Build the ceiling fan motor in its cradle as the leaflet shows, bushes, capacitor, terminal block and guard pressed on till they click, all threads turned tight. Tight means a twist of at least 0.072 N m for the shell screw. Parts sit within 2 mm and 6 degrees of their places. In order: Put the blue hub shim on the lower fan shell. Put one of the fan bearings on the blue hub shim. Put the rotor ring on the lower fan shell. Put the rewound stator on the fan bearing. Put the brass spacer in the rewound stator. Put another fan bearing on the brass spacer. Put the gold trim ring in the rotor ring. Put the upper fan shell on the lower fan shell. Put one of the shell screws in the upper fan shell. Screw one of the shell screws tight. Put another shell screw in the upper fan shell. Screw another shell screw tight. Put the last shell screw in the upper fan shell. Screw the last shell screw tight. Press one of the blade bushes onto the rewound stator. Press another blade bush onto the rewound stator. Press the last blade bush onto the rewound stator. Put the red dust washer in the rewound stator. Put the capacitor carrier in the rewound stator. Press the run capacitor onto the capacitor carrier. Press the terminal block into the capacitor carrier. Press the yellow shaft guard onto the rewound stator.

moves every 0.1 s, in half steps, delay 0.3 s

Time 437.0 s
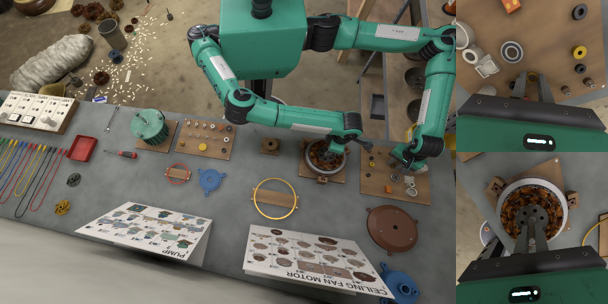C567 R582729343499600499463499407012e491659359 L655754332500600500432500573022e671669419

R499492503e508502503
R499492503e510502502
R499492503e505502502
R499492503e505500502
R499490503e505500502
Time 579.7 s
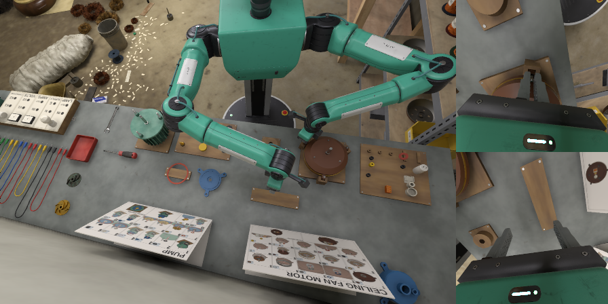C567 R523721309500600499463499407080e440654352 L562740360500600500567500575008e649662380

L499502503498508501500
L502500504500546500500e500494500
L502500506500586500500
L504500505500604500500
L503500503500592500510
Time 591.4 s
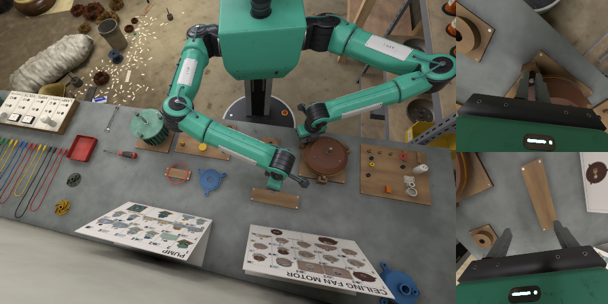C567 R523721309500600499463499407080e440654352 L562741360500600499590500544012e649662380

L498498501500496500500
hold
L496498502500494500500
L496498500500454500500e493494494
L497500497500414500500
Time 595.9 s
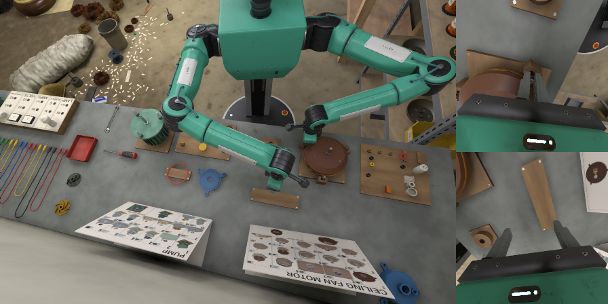C567 R523721309500600499463499407080e440654352 L561741359500600500533500594008e648663380

L504498505500606500500e504494505
L503498503500592500504
L498498501500518500500
L494498500500436500500e496500495
L494498500499400498500
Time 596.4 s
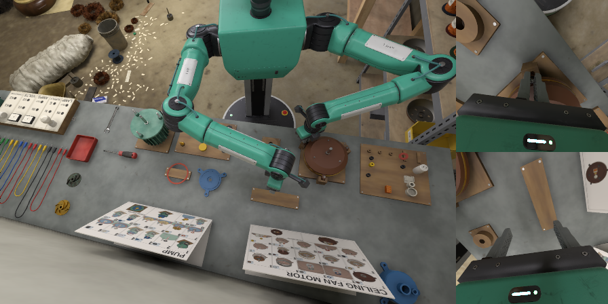C567 R523721309500600499463499407080e440654352 L562741361500600500598500522008e649662381

L493498499499400498500
L496498500500438500500
L498498501500476500500
hold
hold
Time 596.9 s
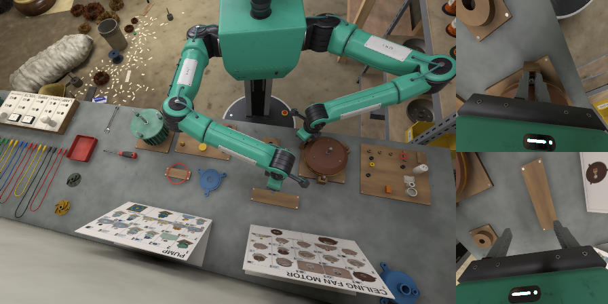C567 R523721309500600499463499407080e440654352 L561741360500600500570500572012e648663380

L496498500498456501500e497498497
L495500498498410501500
L496500495500394500500
L498498496500408500495e494504496
L498498501500484500500
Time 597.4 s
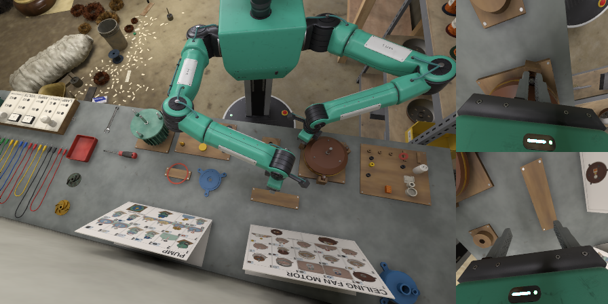C567 R523721309500600499463499407080e440654352 L561741359500600499547501588012e648663380

L499498507500564500500
L501498508500602500500e498498501
L501498508500608500500e501494502
L502498506500608500497e501494502
L502498506500608500500
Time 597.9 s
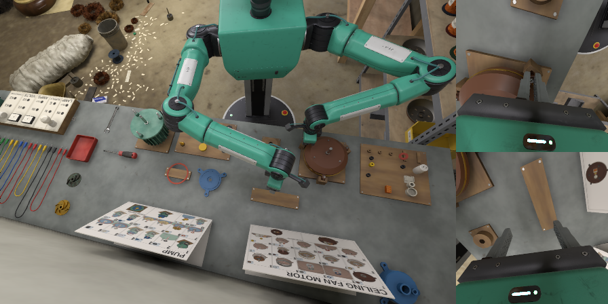C567 R523721309500600499463499407080e440654352 L561741359500600500524500597008e648664380

L504498505500608500500
L503498503500594500504e501494502
L499498503500518500500
L494498500499436498500
L493498499499398498500e492506492
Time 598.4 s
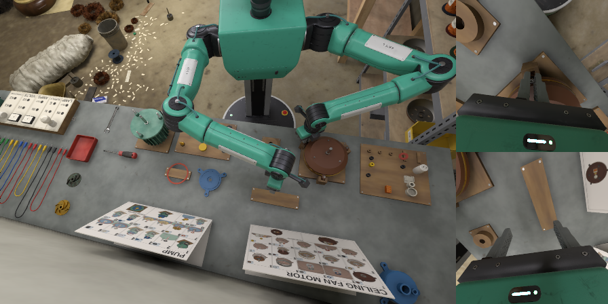C567 R523721309500600499463499407080e440654352 L562741360500600500595500531008e649663381

L493498499500392500500
L495498498500392500500e496504495
L496498495500392500500
L496498495498392501500
L497498497498406501495e499504498
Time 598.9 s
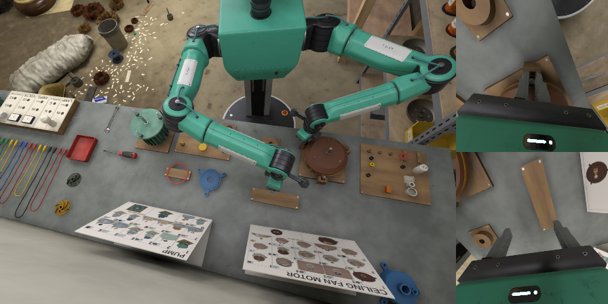C567 R523721309500600499463499407080e440654352 L561741360500600500564500577012e648663380

L498498501500484500500
L498498505500564500500
L499498507500602500500e500494500
L501498508500610500497
L503498507500610500500
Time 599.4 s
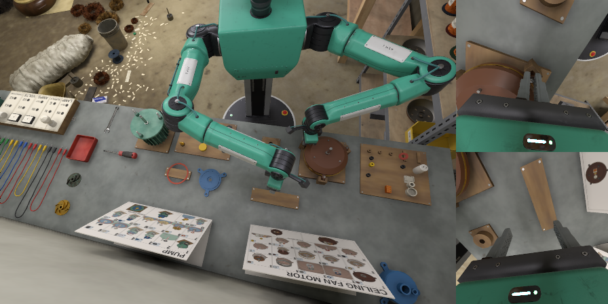C567 R523721309500600499463499407080e440653352 L561741359500600500514500599009e648664380

L502498506500608500500e503494503
L504498505500608500500
L503498503500594500504
L499498503500518500500
L494498500499436498500e492500492
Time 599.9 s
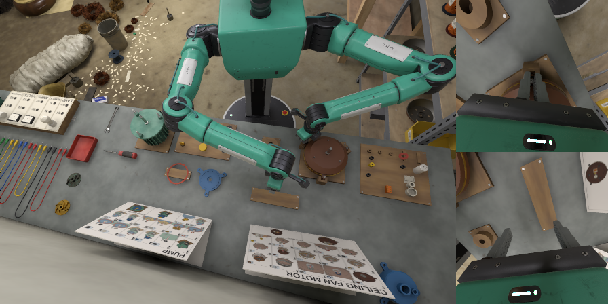C567 R523721309500600499463499407080e440654352 L562741360500600500587500549008e649662380

L493498499499398498500
L493498499500392500500e493506494
L495498498500392500500
L494498496500390500500e496504495
L496498495498392501500
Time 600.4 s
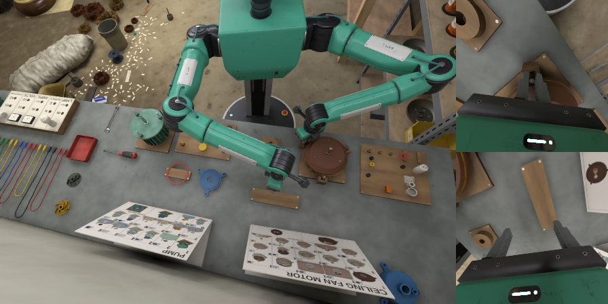C567 R523721309500600499463499407080e440654352 L561741360500600500579500561012e648663380

L497498497498408501495
L498498501500484500500e497502497
L500498504500564500500
L501498508500602500500e500490500
L503498507499608498497
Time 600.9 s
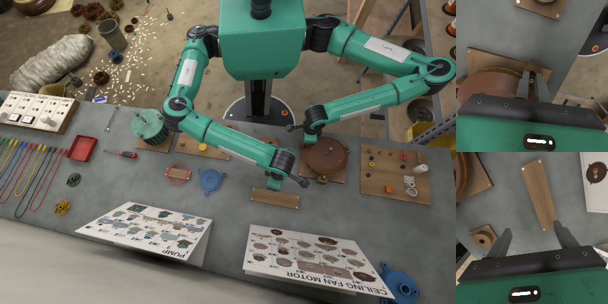C567 R523721309500600499463499407080e440654352 L561741359500600500503500600009e648664380

L502498506499608498500
L504498505500608500500
L504498505500608500500e504494505
L503498503500594500504
L498498501500518500500
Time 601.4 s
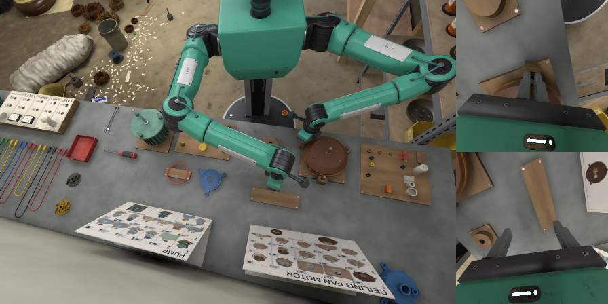C567 R523721309500600499463499407080e440654352 L561741360500600500575500566008e648663380

L494498500500436500500e495500493
L494498500499398498500
L493500499499398498500
L496500500500436500500
hold
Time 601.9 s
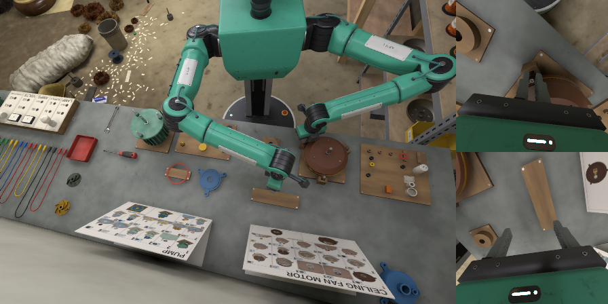C567 R523721309500600499463499407080e440653352 L562741360500600500590500544012e648662380

hold
hold
L496498500500454500500e497500497
L495500498500408500500
L496498495500394500500e497502497
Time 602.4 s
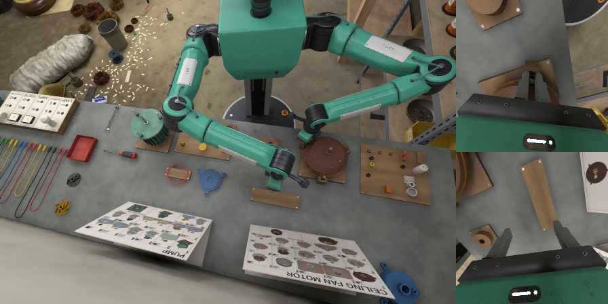C567 R523721309500600499463499407080e440653352 L561741360500600500566500575012e648663380

L498498496500408500495
L498498501500482500500
L499498507500564500500
L501498508498602501500e498492501
L501498508498608501497e498492501
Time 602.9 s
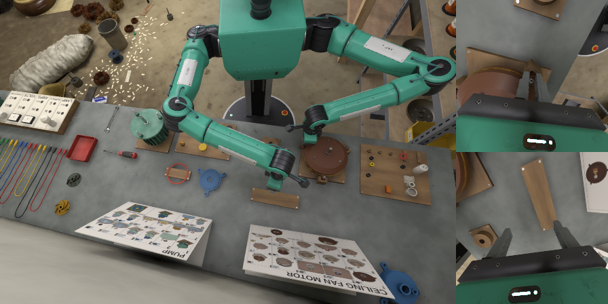C567 R523721309500600499463499407080e440654352 L561741359500600500501500600009e648664380

L503498507499608498500e500494500
L502498506499608498500e500496500
L504498505500608500500
L503498503502592499504
L499498503500518500500
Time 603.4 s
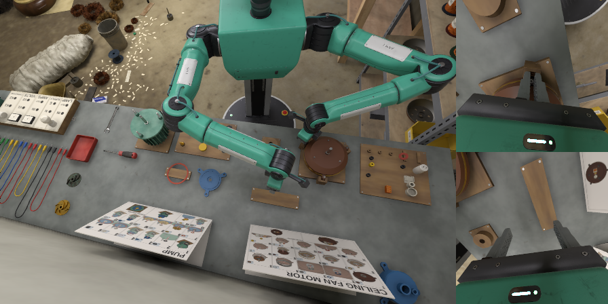C567 R523721309500600499463499407080e440654352 L562741360500600499582500557008e648662380

L494498500500436500500e493498494
L494498500500398500500
L493498499500392500500
L495498498500392500500e493506494
L494498496500392500500
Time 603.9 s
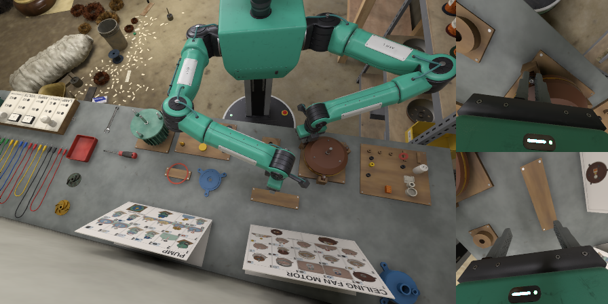C567 R523721309500600499463499407080e440654352 L562741360500600500589500545012e648662380

L496498495500392500500
L498498496500406500495e497500497
L498498501500482500500
L498498505500564500500
L499498509500602500500
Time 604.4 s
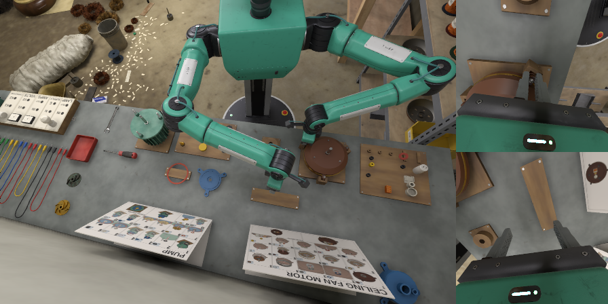C567 R523721309500600499463499407080e440654352 L561741359500600500510500600012e648663380

L501498508500610500497e501496502
L503498507500610500500e501492502
L502498506500608500500e501494502
L504498505500608500500
L503498503500594500504
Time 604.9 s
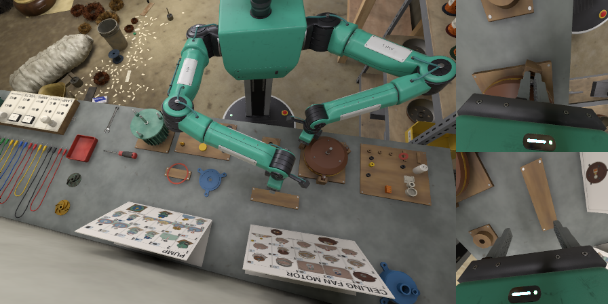C567 R523721309500600499463499407080e440654352 L561742360500600500569500573008e648662380

L499498503500518500500
L494498502499436498500e495498493
L494498500499398498500
L492498497500392500500
L492498497500390500500e495504493
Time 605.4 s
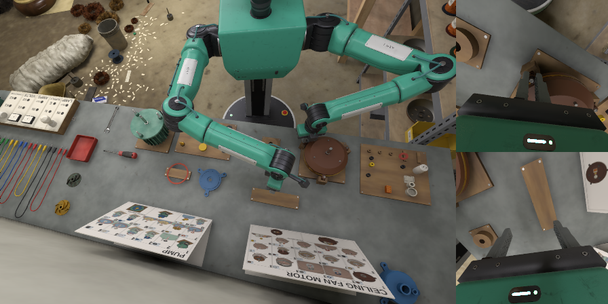C567 R523721309500600499463499407080e440654352 L562741360500600500597500526012e649662380

L495498498500392500500
L496498495498392501500
L498498496500406500495e499504498
L498498501500484500500
L499498507500564500500
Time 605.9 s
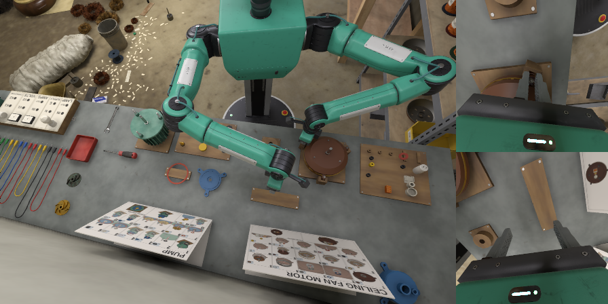C567 R523721309500600499463499407080e440654352 L561741359500600500529500596012e648664380

L501498508500602500500e498494501
L501498508500608500497e498494501
L503498507500608500500e501494502
L502498506500608500500e501496502
L504498505500608500500
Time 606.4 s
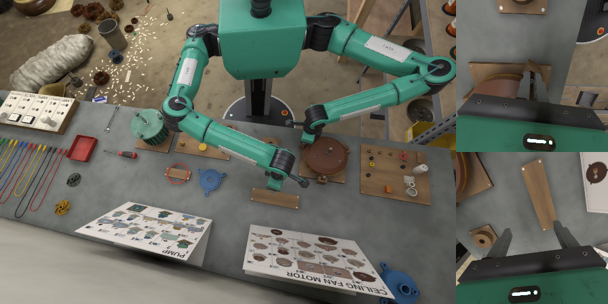C567 R523721309500600499463499407080e440654352 L561741360500600500552500585008e648663380

L503498503500594500504
L499498503500518500500e499494498
L494498500499436498500
L493498499499398498500
L493498499500400500500
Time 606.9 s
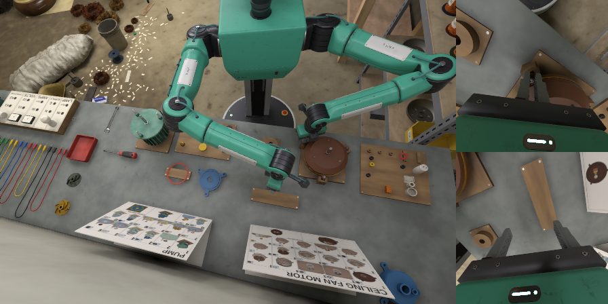C567 R523721309500600499463499407080e440654352 L562741360500600500599500514012e649662381

L496498500500436500500
hold
L499498503498496501500
Le498496501
hold
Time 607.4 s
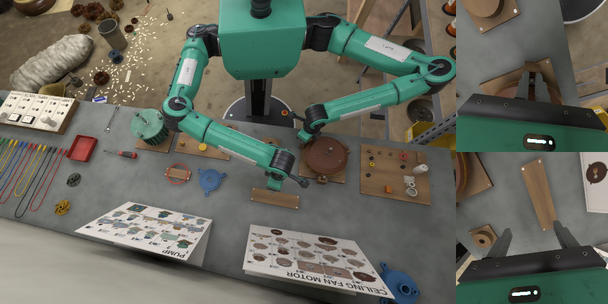C567 R523721309500600499463499407080e440654352 L561741360500600500567500575012e648663380

hold
L496498500500456500500
L494498496500410500500e495502493
L496498495500392500500
L498498494500406500495
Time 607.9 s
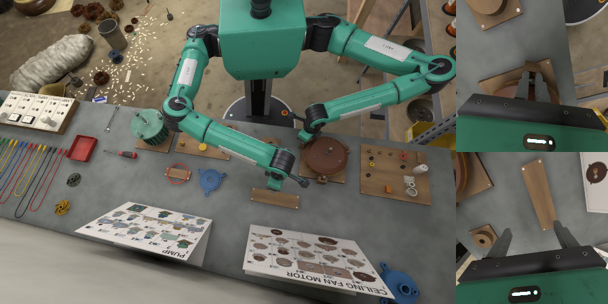C567 R523721309500600499463499407080e440654352 L561741360500600499563501578012e648663380

L498500501500484500500
L500498504500564500497e497494499
L500498506500602500500
L503498507500608500500
L502498506498610501500e502496504
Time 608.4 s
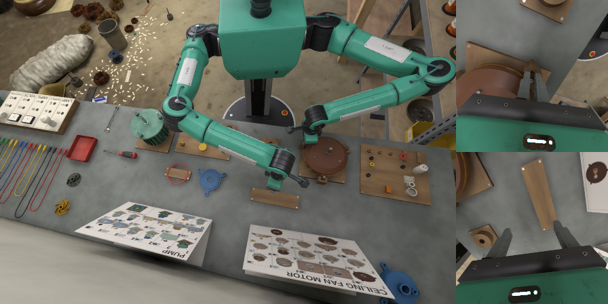C567 R523721309500600499463499407080e440654352 L561741359500600500514500599008e648663379

L504498505498610501500
L503498503499608498500
L503498503499594498504e500492500
L500498500500518500500
L493498499500436500500
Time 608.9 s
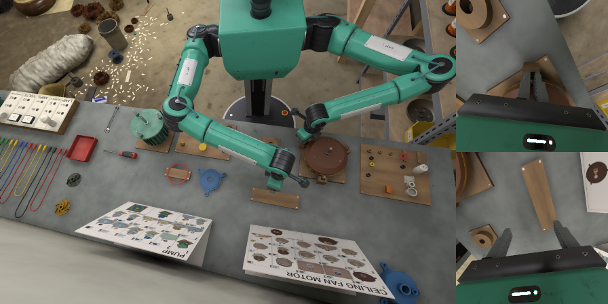C567 R523721309500600499463499407080e440654352 L562741360499600500592501540008e649663381

L491498499500398500500e492504492
L493498499499392498500e492502490
L495498498499392498500
L495500498500392500500e498506496
L496498495498392501500
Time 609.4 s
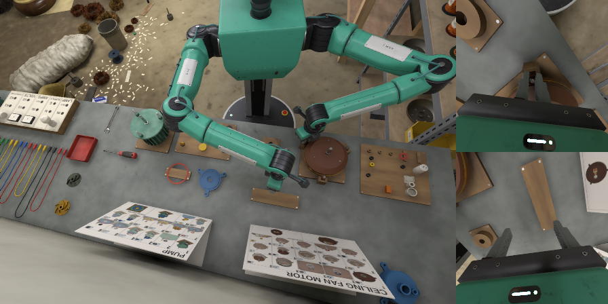C567 R523721309500600499463499407080e440654352 L561741360500600500578500562012e648662380

L498496494498408501495
L498498501500482500500
L500498504500564500500e497494499
L500500506500602500500
L503500507500608500497
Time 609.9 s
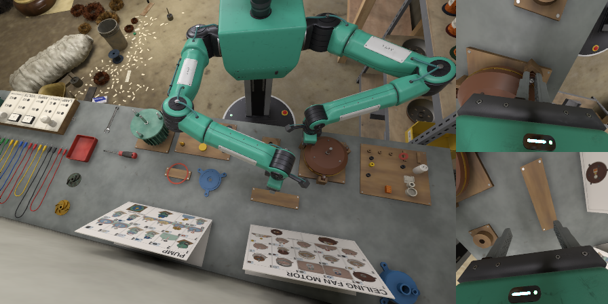C567 R523721309500600499463499407080e440654352 L561741359500600500501500600008e648664379

L502500506500608500500e503492501
L504500505500610500500
L503500503500610500500
L503498503500594500504
L498498501500518500500e497496499
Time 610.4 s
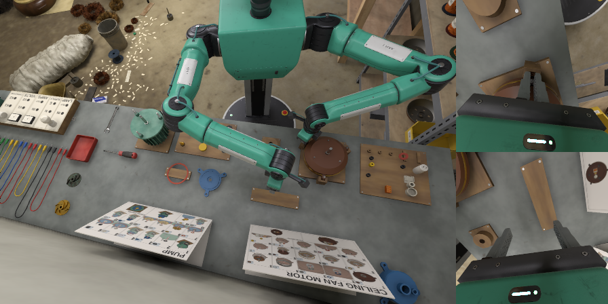C567 R523721309500600499463499407080e441654352 L561741360500600500575500566008e648662380

L494500500499436498500
L493498499499398498500
L493498499498392501500e496504495
L495498498498392501500
L495498498500392500500
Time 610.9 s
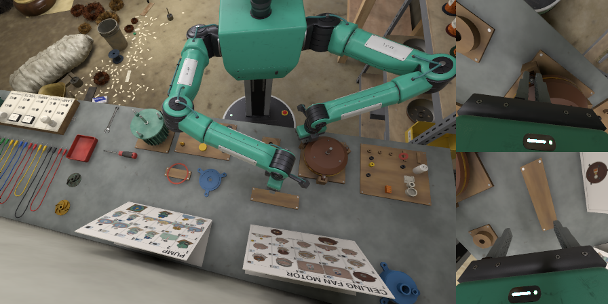C567 R523721309500600499463499407080e440654352 L562741360500600500590500544012e648662380

L496500495500392500500e496506495
L496498495500406500495
L498498501500484500500
L500498506500564500500
L502498510500602500500e501494502
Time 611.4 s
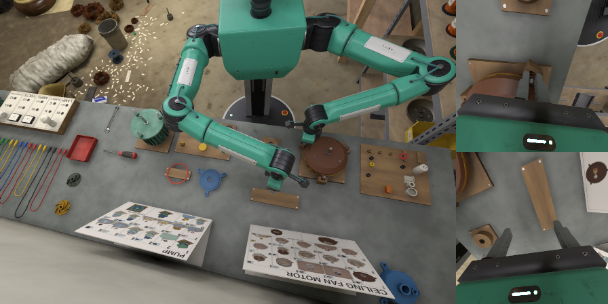C567 R523721309500600499463499407080e440654352 L561742359500600500518500598012e648663379

L501498508500608500500e498490501
L502498506500608500500e501492502
L502498506500608500500
L504498505500608500497
L503498503500594500504e503494503
